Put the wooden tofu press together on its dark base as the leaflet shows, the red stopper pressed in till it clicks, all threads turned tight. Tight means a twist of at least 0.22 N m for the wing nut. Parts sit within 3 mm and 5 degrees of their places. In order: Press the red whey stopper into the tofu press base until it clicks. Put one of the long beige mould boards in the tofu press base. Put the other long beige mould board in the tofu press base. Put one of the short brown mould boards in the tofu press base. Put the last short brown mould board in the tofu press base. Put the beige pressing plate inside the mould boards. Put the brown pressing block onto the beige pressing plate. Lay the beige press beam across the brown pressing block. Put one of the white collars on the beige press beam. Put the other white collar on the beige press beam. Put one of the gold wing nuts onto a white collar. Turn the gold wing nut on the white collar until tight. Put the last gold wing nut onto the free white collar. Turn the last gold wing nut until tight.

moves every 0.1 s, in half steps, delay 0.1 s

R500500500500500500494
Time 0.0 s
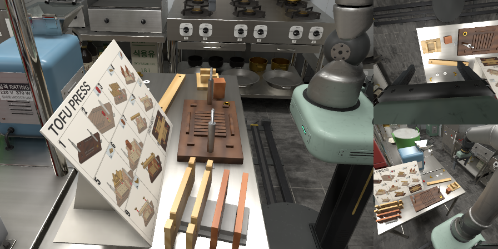C533 R522560517500600500495500400110e598480472

R489512489500494502500
R472530471501486508492
R454546454500478512500
R442556443498472516491
R437564436498468516500
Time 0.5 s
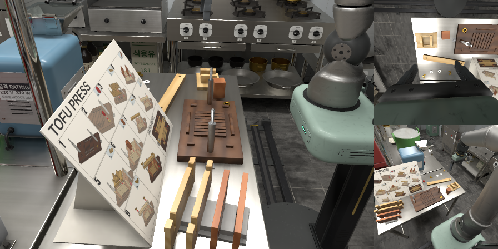C533 R512569508492600499510500401087e595480473

R437564434496468517491
R435564434494468517500
R435566436494468517491
R437564434494468519500
R437564432494468517492
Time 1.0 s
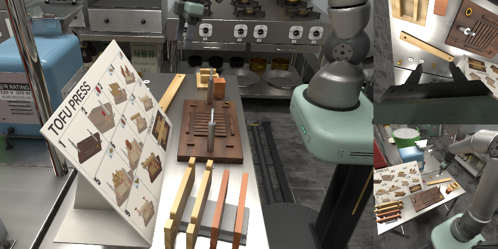C533 R495587490478597490540500408069e583484477

R437564432492468515500
R435564432490468515491
R439564433490470515500
R439564431488470516492
R439562433488468514500
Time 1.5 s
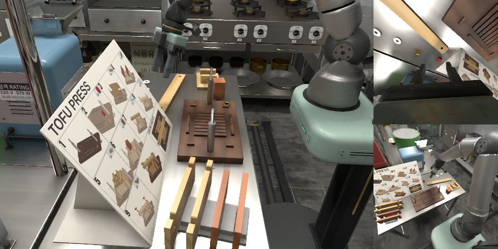C533 R477605471470592474566500425044e565495487

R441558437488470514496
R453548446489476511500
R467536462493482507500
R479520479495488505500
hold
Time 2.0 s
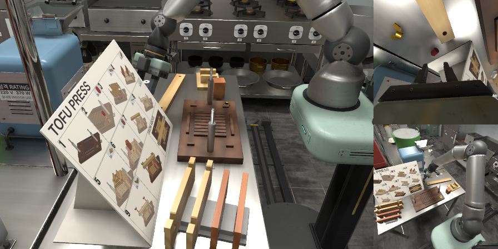C533 R466617458470587460580500440040e552508495

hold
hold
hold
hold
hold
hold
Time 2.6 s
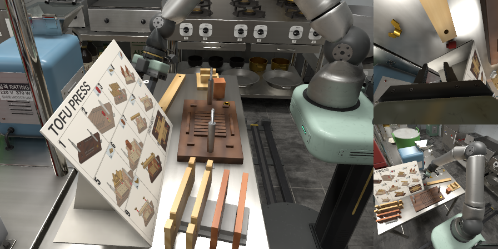C533 R466617458470586460580500440040e552508495

hold
R504496497500490500500
R506490497500480500500
R510488497500474500500
R513488494500468500500
R515488494500466500500
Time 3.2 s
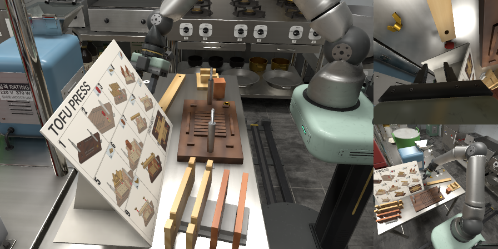C533 R468614457478587455590500457040e552510498

R517492494500466500500
R515496494500472500500
R516500496500476498500
R517502494500474500500
R519504493500470500500
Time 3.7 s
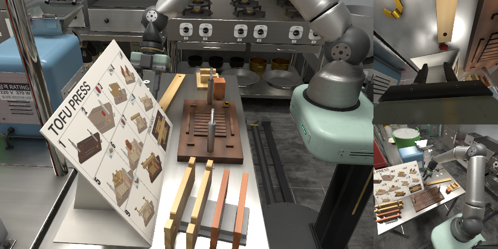C533 R473613456491587451599500483040e551512501

R522508495500466500500
R520510495500466500500
R518512496500468500500
R518512496500468500500
R514510496500476500500
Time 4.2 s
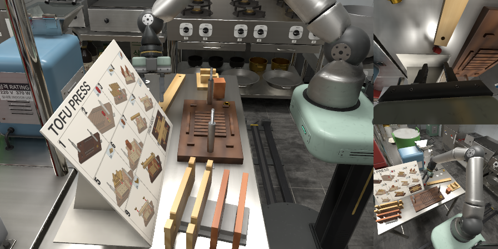C533 R478616454507587451599500515040e548517503

R508506497500484500500
hold
hold
R502500500500500498500
hold
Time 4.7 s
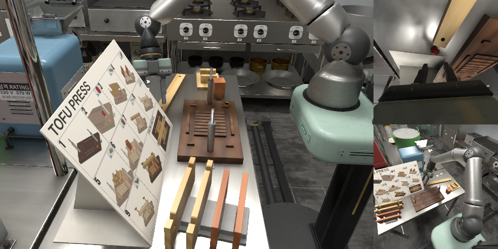C533 R479617454511587451598500522040e547518503

R500502500500500500500
hold
hold
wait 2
R500520502
R498542502
